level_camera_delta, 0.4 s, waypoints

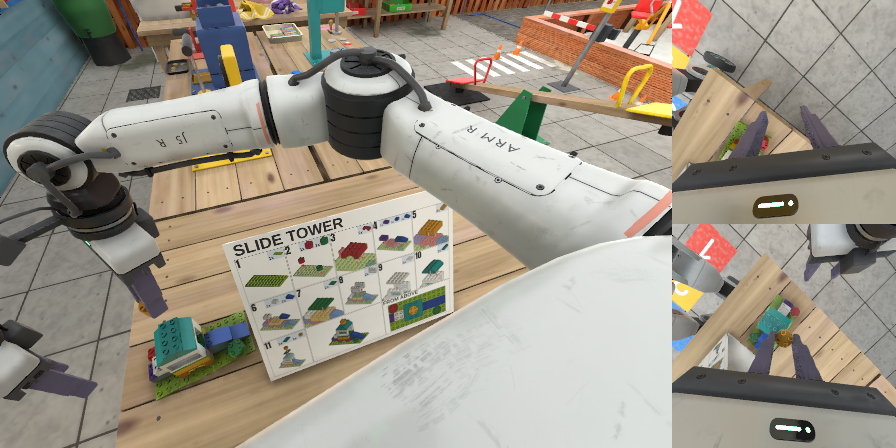R -297 412 184, -12 98 -16, -81 0 59, 31. L -458 532 94, 0 100 0, -93 0 38, 62. Base. Head -29 50. Camera 610, 0 77 64, 100 0 0

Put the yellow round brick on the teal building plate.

R509541471499493500490 L500500500 B500500500
